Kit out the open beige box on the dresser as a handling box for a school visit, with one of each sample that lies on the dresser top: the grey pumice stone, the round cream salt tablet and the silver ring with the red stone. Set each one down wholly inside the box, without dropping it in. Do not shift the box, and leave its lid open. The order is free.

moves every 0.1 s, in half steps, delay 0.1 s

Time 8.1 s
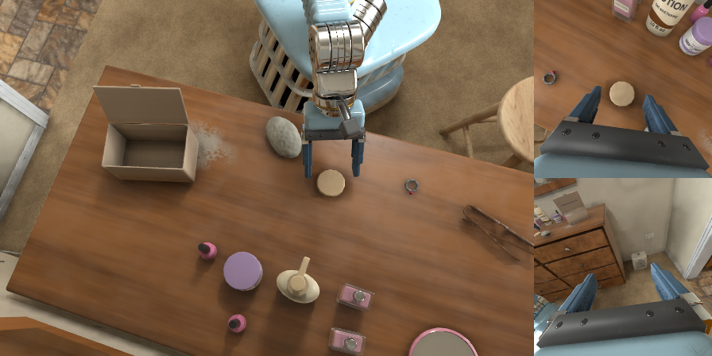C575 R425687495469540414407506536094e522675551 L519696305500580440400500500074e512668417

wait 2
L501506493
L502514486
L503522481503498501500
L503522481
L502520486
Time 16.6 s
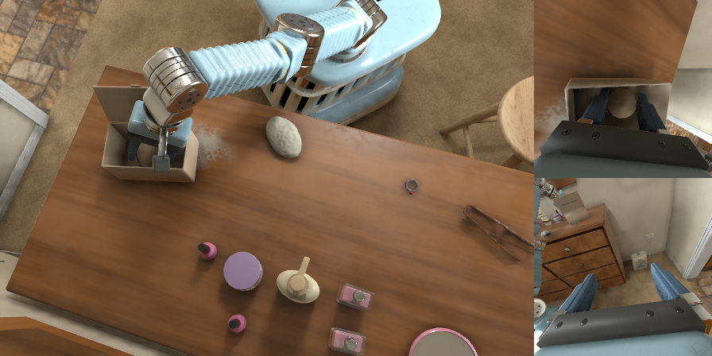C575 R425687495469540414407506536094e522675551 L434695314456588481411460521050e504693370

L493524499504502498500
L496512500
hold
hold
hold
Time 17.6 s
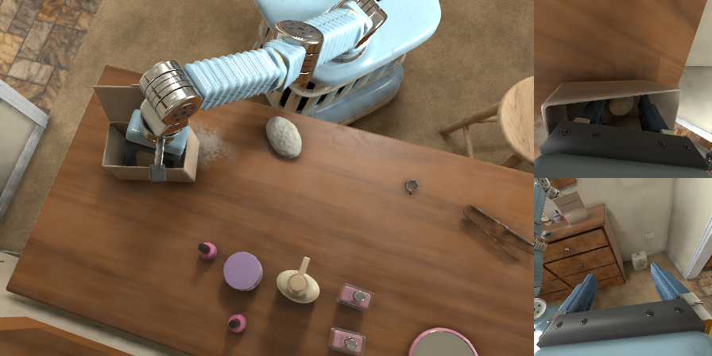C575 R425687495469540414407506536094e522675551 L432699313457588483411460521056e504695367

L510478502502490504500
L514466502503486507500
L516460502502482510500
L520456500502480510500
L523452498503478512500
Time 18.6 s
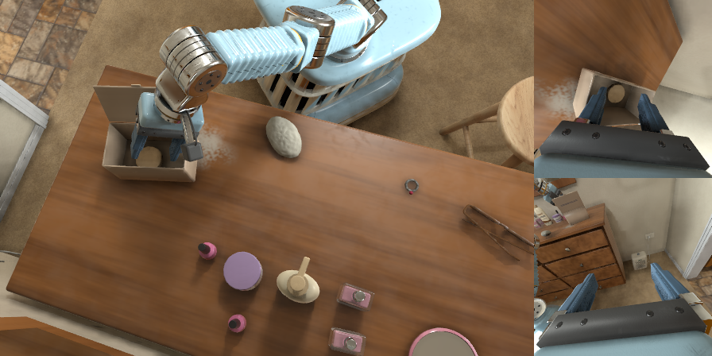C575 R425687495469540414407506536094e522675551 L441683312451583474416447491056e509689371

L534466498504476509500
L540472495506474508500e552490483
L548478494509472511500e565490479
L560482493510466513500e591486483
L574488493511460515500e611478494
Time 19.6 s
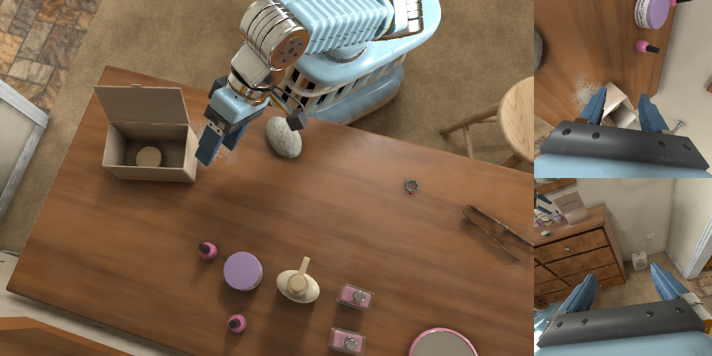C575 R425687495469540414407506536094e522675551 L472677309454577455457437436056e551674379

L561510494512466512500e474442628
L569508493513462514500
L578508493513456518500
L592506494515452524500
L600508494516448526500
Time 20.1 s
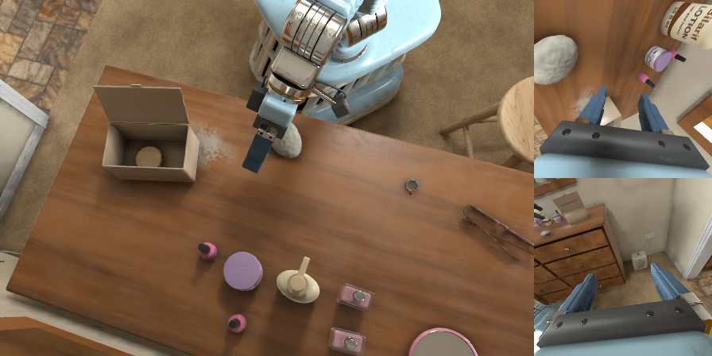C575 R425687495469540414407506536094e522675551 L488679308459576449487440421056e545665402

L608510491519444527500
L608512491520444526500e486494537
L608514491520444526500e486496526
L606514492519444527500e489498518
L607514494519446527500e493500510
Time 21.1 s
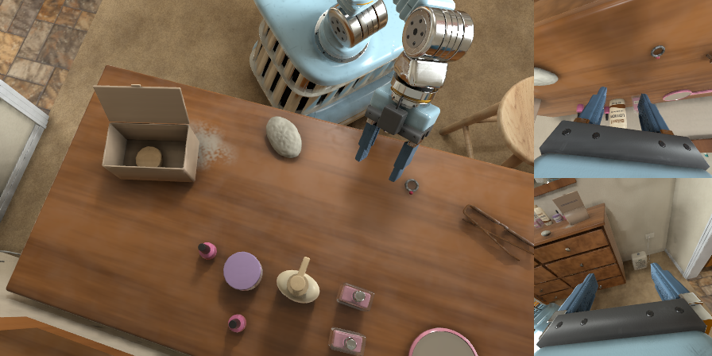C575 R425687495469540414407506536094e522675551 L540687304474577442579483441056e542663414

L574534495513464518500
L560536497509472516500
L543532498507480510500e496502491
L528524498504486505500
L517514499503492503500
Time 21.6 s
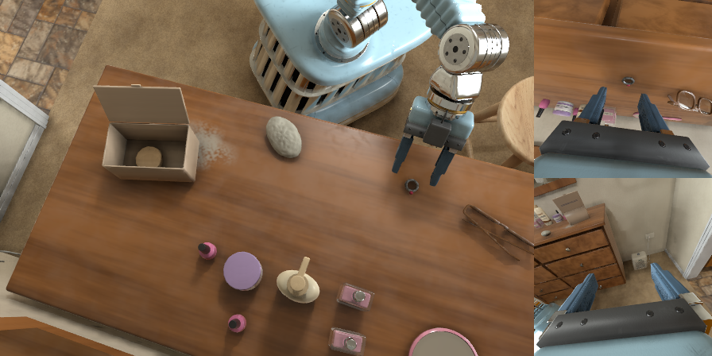C575 R425687495469540414407506536094e522675551 L555696303478578442593499462056e543663411

L507506501501496502500
hold
hold
hold
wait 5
L497504493500500500497
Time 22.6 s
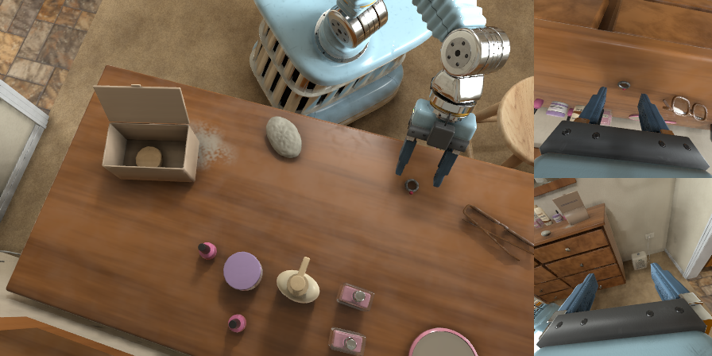C575 R425687495469540414407506536094e522675551 L556698302478579442594500465056e542663411

L493512485
L494520481
L495520485
L497518488
L497512493
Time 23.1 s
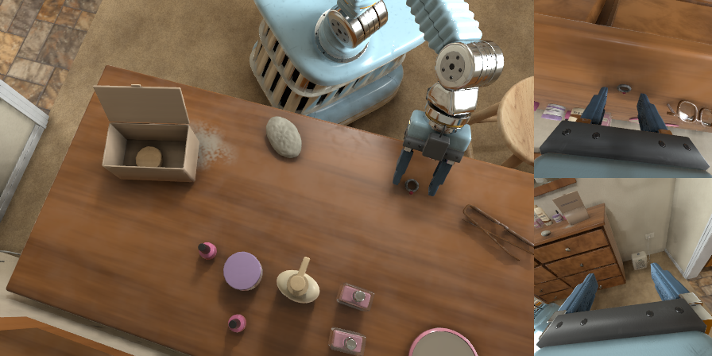C575 R425687495469540414407506536094e522675551 L555702299479579442594500465053e544663409

L498506496
hold
hold
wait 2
L501496502500500500460
L501496502500500500460
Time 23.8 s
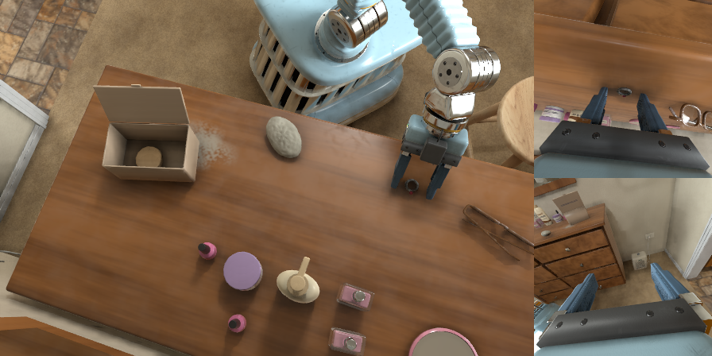C575 R425687495469540414407506536094e522675551 L555703298479579442594500465053e544663408

L500496500500500500460
L500498500500500500464
hold
hold
L501492502
L502480505
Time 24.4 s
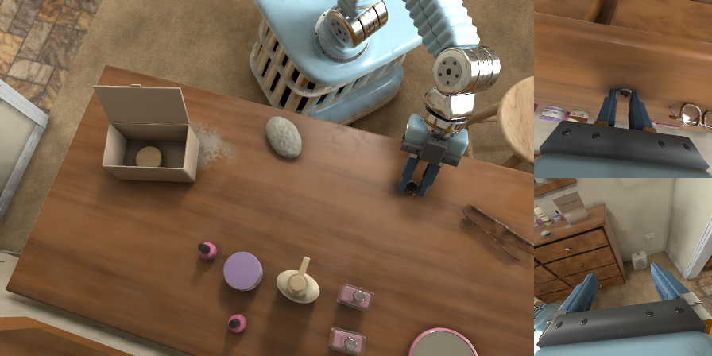C575 R425687495469540414407506536094e522675551 L555703298479579442594500465024e544663408

L503466507
L504454509
L503460507
hold
hold
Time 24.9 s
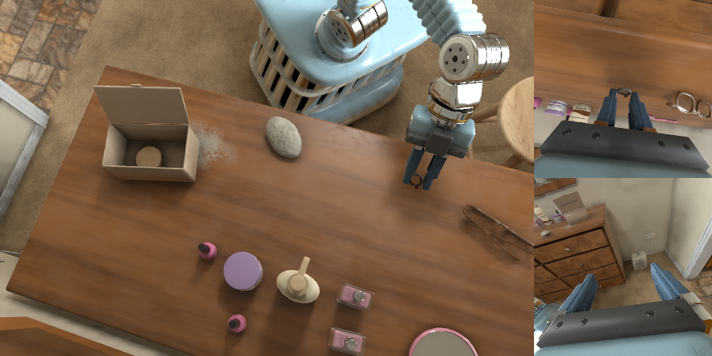C575 R425687495469540414407506536094e522675551 L555696300479579442594500465024e544663408

L500498500
hold
L498494501500502500500
L484484503499504498500
L467474504497508499500
L445464505497514497500
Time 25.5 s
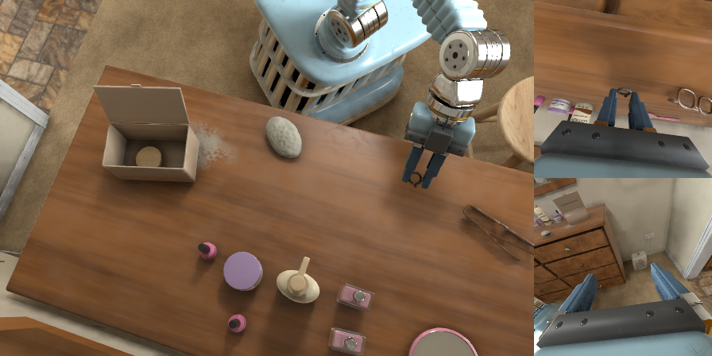C575 R425687495469540414407506536094e522675551 L553694300478579442593499463024e544663408

L433460506496518495500e489498505
L414458508496524495500e487498506
L397458509494528496500e491500504
L382462511494532496500e496500502
L372466512494534496500e498502496
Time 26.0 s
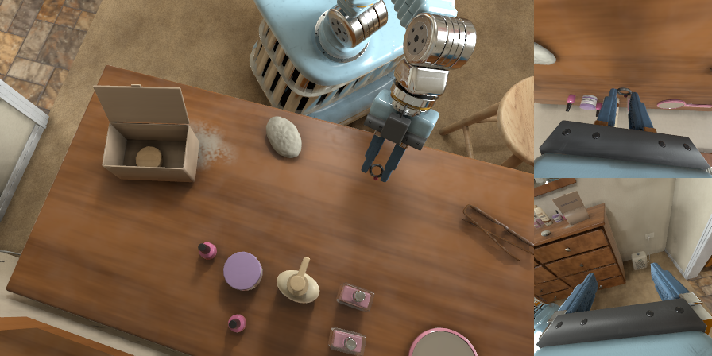C575 R425687495469540414407506536094e522675551 L533685301470578444584494447024e542663410

L370472513494536496500e501502488
L368476514492538497500e504504480
L367480516493540499500e508506470
L371484515495538498500e512508457
L396488512497530497500
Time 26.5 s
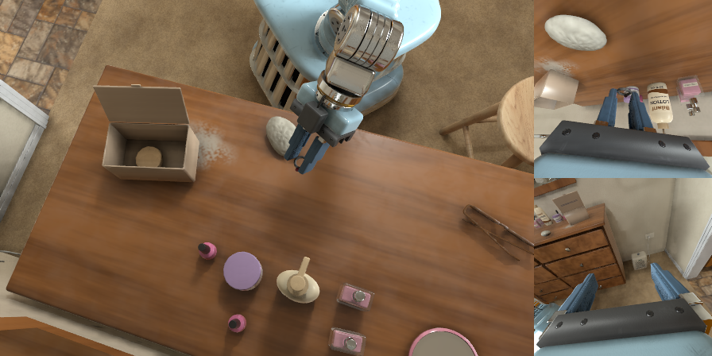C575 R425687495469540414407506536094e522675551 L497679305456576453561487422024e543664404

L422490511497524499500
L436494509499520498500e532518444
L441494509499518498500e552532415
L444490508498518501500e552548396
L442490508498518501500e522552398
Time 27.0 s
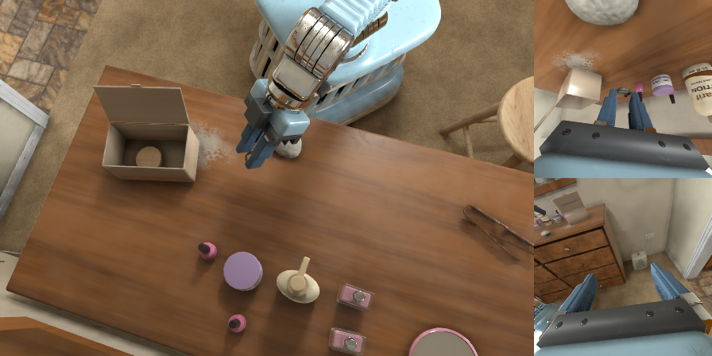C575 R425687495469540414407506536094e522675551 L481678307450577460547485413024e549668392

L442494507499518498500e486544416
L438496508501518497500
L431498512501522497500
L417500515503528497500
L408506520504530494500
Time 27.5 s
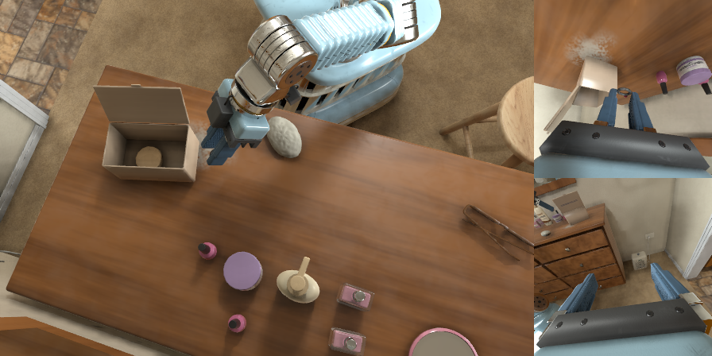C575 R425687495469540414407506536094e522675551 L465677309445578470531485406024e546679372

L413516522507528492500
L430522520507526492500
L451528518506520493500
L465532514506516493500
L476536511506514493500
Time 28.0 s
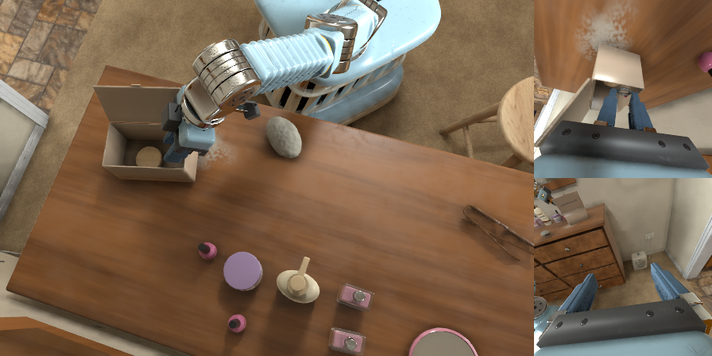C575 R425687495469540414407506536094e522675551 L448683313446583486510490401024e520687366

L477542508507514492500
L483546506507512492500
L484546507507512492500
L487542506506512493500
L489538505506510495500
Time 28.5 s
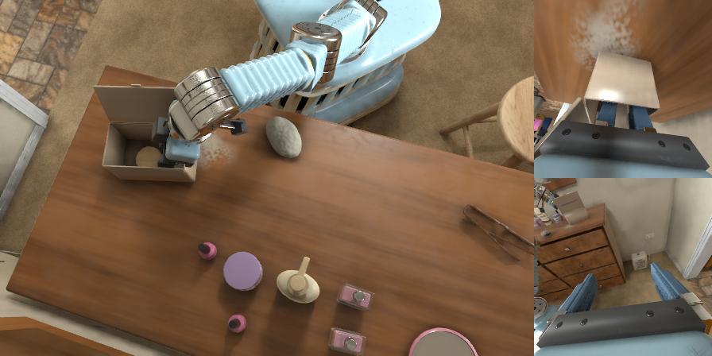C575 R425687495469540414407506536094e522675551 L442694315450587497498495400024e513692365

L491532504506508495500
L495524504505506496500
L497510503
L503502501
hold
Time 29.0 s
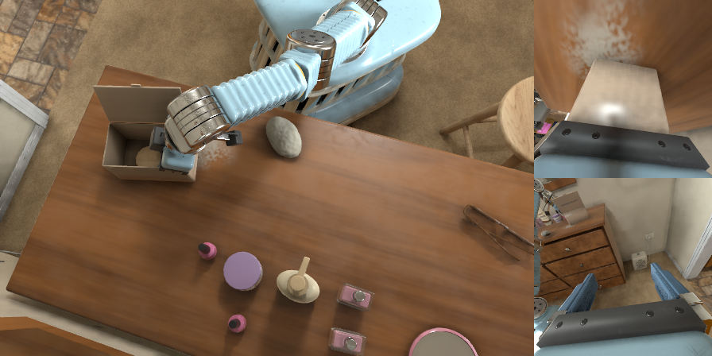C575 R425687495469540414407506536094e522675551 L441701315453588503492499400024e510696363

hold
L501496502500502500510
L501496502500500500506
L501496502
L505486502498496501500
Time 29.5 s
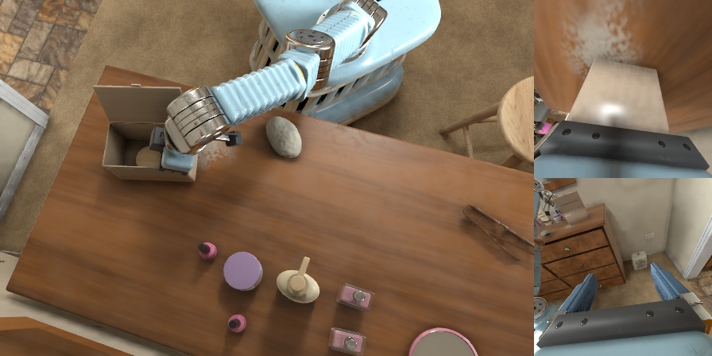C575 R425687495469540414407506536094e522675551 L441701315453588503493499400030e510696363

L507472501497494503500
L512460501494492505500
L514456502494490505500
L517450503493488503500
L521446502493486503500
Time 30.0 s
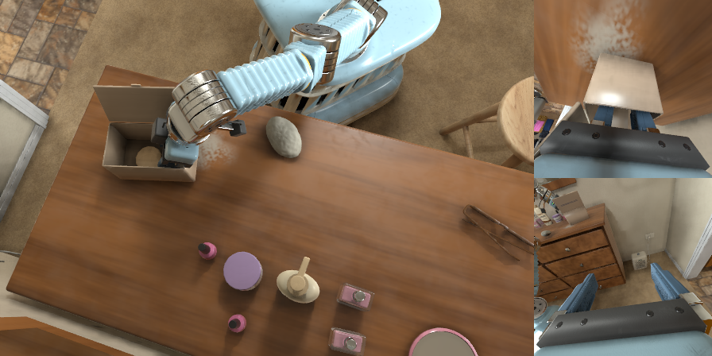C575 R425687495469540414407506536094e522675551 L443694315451587497499496400030e512693364

L525444502491484504500
L533444500491482504500
L542448501493482503500
L551454501495482502500
L569468502495478502500e606470496
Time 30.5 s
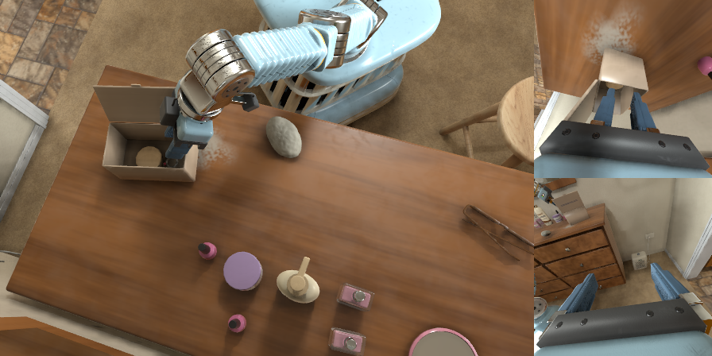C575 R425687495469540414407506536094e522675551 L450681315450585484513489401030e517687368

L586480505496476502500e636462509
L597496516498476501500e644446547
L597510526501476502500e621426603
L599524534504476500500
L604532536507476501500e523424683
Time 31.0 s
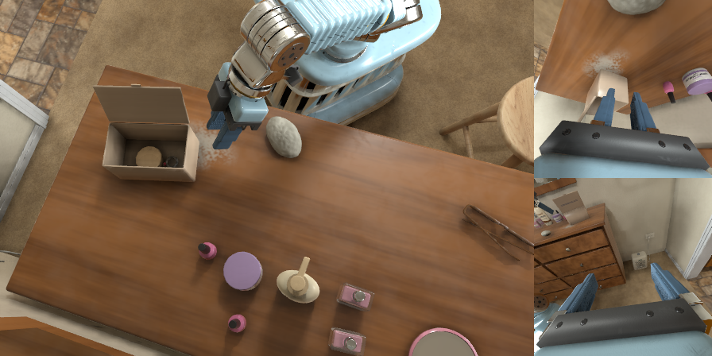C575 R425687495469540414407506536094e522675551 L471680318453584472533487406030e546675377

L606534536509476505500
L603526535510480508500
L593526531512484508500
L575528525511488504500
L557524520508490503500
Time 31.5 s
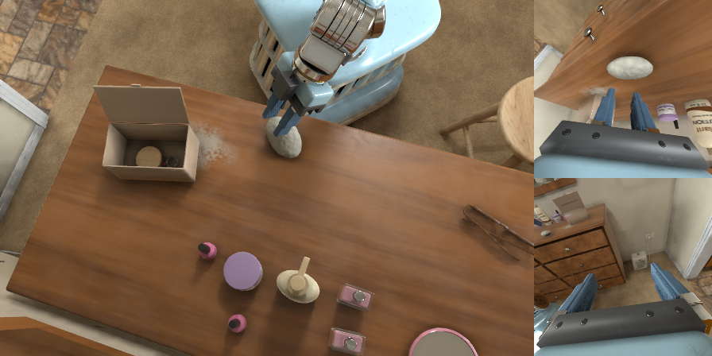C575 R425687495469540414407506536094e522675551 L497689327454584470550497413030e550663416

L542518516505492502500
L528512509
hold
L504500500502500499500
hold
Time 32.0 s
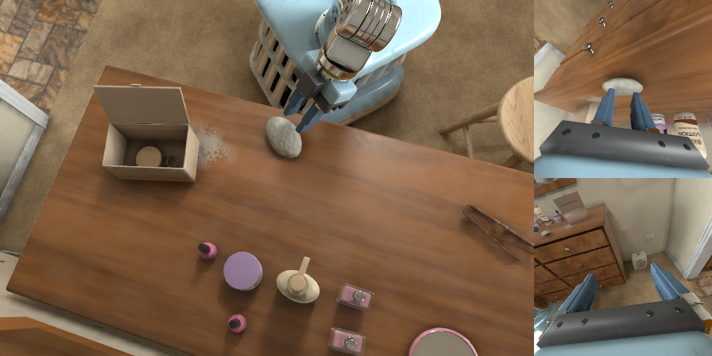C575 R425687495469540414407506536094e522675551 L503692329454584471553499415030e550662421

hold
hold
L500500500500500500540
L497502499500498500540
L494506496500498500540
L493508494500498500540
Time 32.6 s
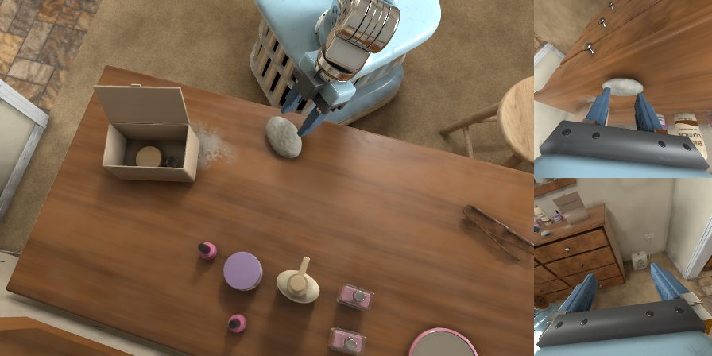C575 R425687495469540414407506536094e522675551 L503693329454584471553500416051e550662420

L490512493500498500536
L490514493
L488516492
L488518492500498500500
L488520492e491500495
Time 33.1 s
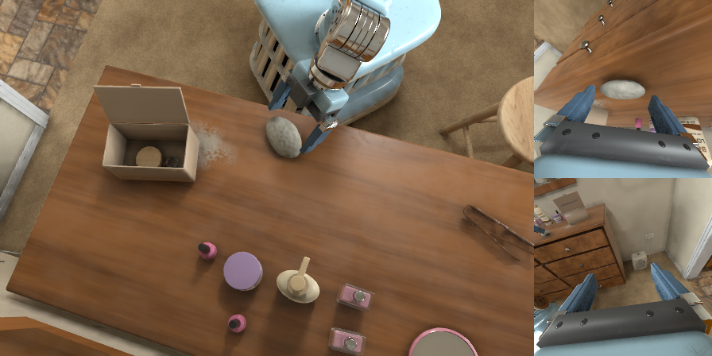C575 R425687495469540414407506536094e522675551 L500697327455584470554500416094e550662419

L488520492
L490518493
L493514494
L494512496
L495510498
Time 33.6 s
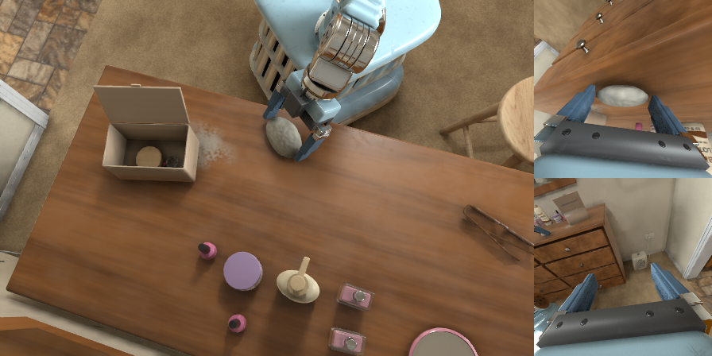C575 R425687495469540414407506536094e522675551 L497702325455584470555500417094e549663418

hold
L500500500
hold
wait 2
L501498502501498502460
L501498502501498502460
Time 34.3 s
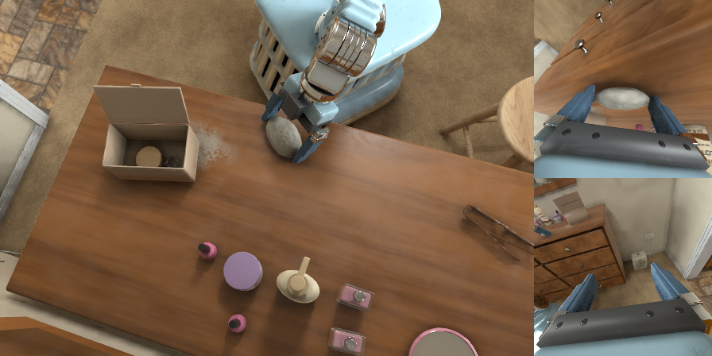C575 R425687495469540414407506536094e522675551 L497703325455584470555500417094e549663417

L502496499500500500460
L502496499500500500490
L503490501500500500490
L503480503500500500490
L506466504
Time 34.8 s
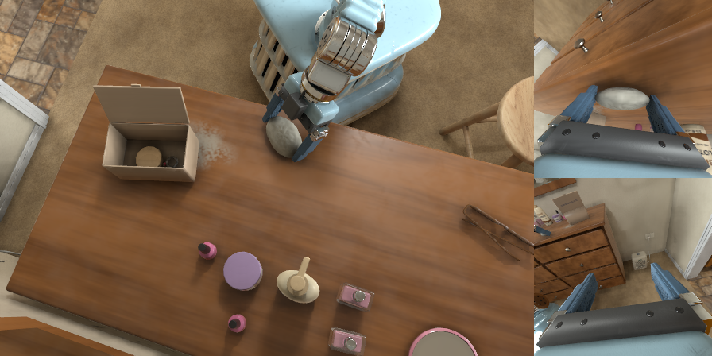C575 R425687495469540414407506536094e522675551 L497702325455584470556500417088e549663417

L509456505
L507460506
L503476503
hold
hold
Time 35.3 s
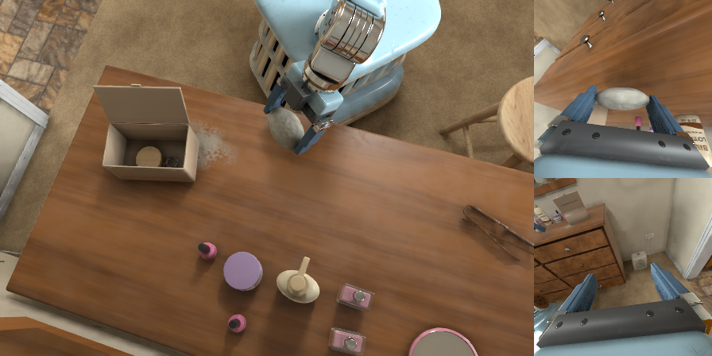C575 R425687495469540414407506536094e522675551 L498695326455584470556500417088e549663417

hold
L488482497502494504500
L473468493504488505500
L456454485508480507500
L440448479510474513500e485504452
L424444473514468516500e486510430
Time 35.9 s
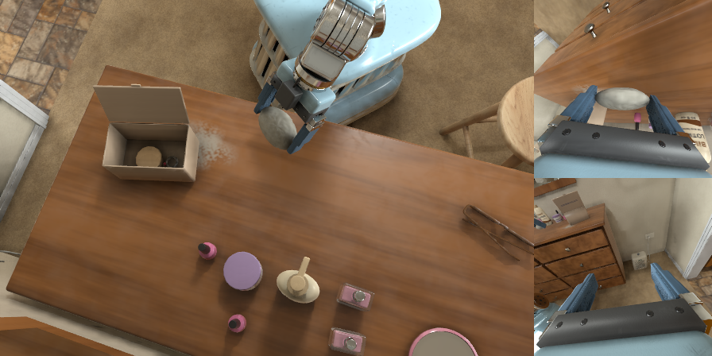C575 R425687495469540414407506536094e522675551 L493690324455584469562504421088e548663413

L412444470516464517500e505524395
L417450472515466518500e525542361
L431456474513472518500e520558355
L434464479512474517500e482560372
L421474485514474516500e437554403
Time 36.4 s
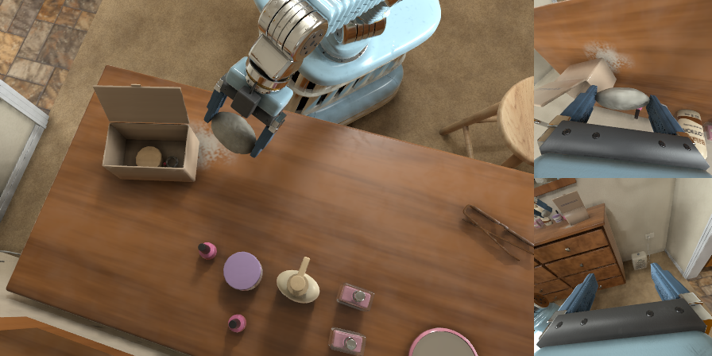C575 R425687495469540414407506536094e522675551 L475678317453582467579522442088e550670386

L405482494515474513500e404544438
L398488502514474511500e382536463
L397494509515476509500
L407504513514480507500
L422510513511484506500
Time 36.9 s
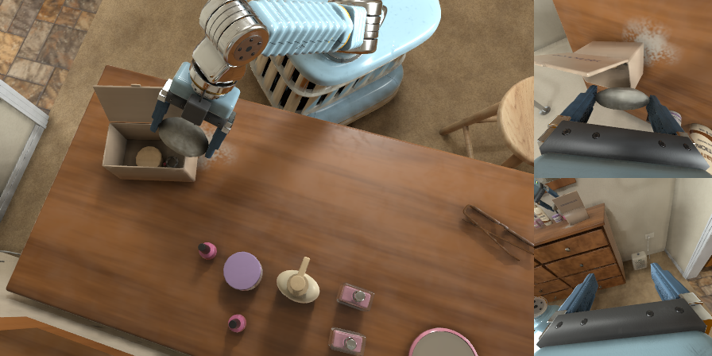C575 R425687495469540414407506537094e522675551 L450675316452581468586538467088e521683371

L439518510511486504500
L451528509512488503500
L459540507513488501500
L469546503515488500500
L475550503516490497500
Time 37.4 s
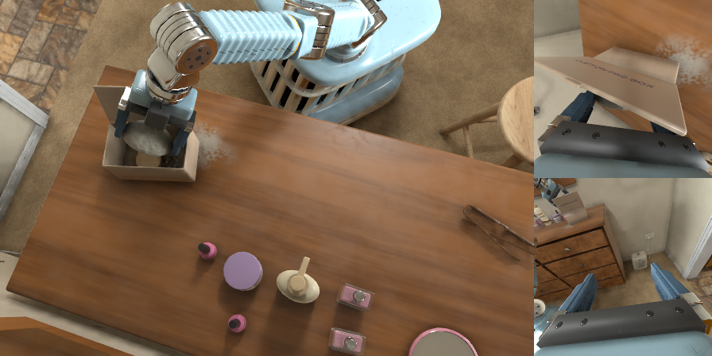C575 R425687495469540414407506537094e522675551 L438681317453583471588543481088e509687373

L481550502518492496500
L487546501515492495500
L490538502514494496500
L495524502
L497510503504498498500
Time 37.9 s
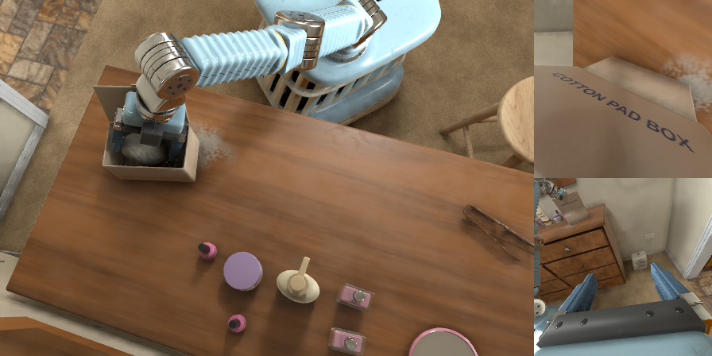C575 R425687495469540414407506536094e522675551 L433693317458588479591542493088e505691371

L503500501
hold
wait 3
L503496501
hold
L503496503
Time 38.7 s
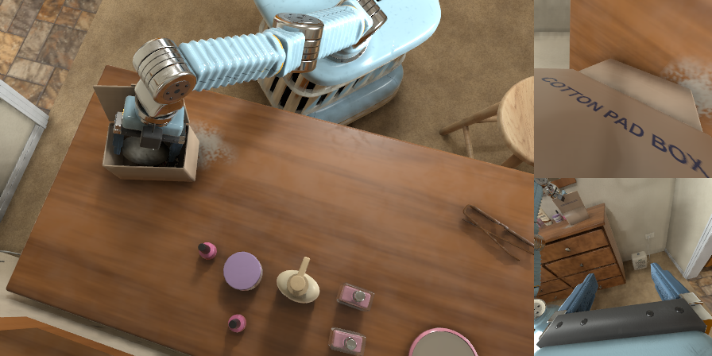C575 R425687495469540414407506536094e522675551 L432695318459589480591541495088e504692370

hold
L503496501
hold
L503496501500500500510
L503496501
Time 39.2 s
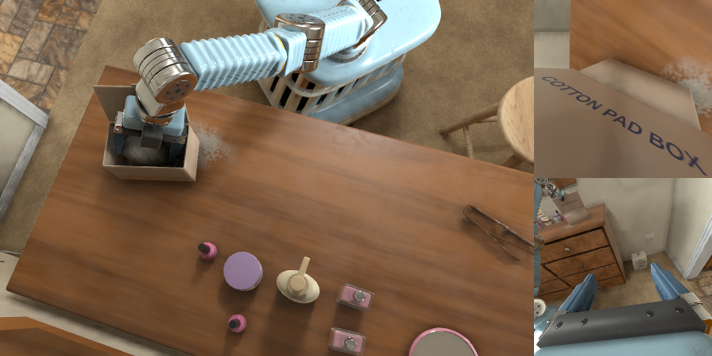C575 R425687495469540414407506536094e522675551 L432695318459589480591541495088e505692370

hold
hold
L503496501
L504484498496500502500
L507472497490502502500
